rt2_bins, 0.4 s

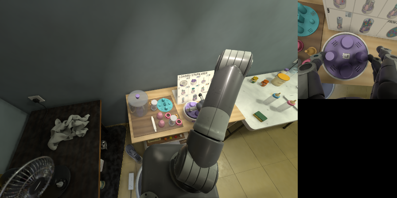R 562 -255 124, 43 7 -90, 28 -96 6, 127, tips 0 -78 177, 30 94 176, 0 72 179, -30 94 176. Camera 12 157 1035, 57 1 -82, 1 -100 0

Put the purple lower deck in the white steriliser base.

0 128 128 109 128 128 128 69 128 128 128 128 128 128 128 128 128 128 128 128
